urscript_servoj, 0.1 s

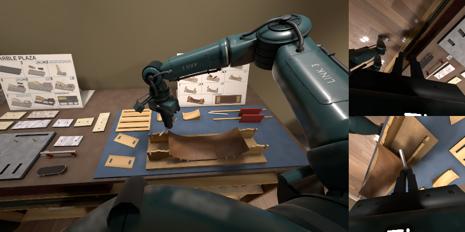R joints 106 19 -115 92 -69 81 -63, 437 -88 995, -16 -13 -98, 77 60 -21, 7. L joints 64 101 -67 122 93 -85 -57, 303 444 1013, 0 0 -100, 98 19 0, 18. Torso joints 448. Base. Head -15 45. Camera 108 -22 1378, 68 -19 -71, -26 -96 0
servoj([1.8414, 0.3329, -2.0091, 1.5979, -1.2107, 1.4161, -1.0938]) # right
rq_move(240) # right
servoj([1.1104, 1.7556, -1.1748, 2.1212, 1.6153, -1.4800, -0.9996]) # left
rq_move(213) # left
set_torso([0.448])
set_base([0.000, 0.000, 0.0000])
set_head([-0.2672, 0.7841])

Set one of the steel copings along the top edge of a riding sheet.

servoj([1.8329, 0.2803, -1.9971, 1.6204, -1.2313, 1.4770, -1.2563]) # right
rq_move(255) # right
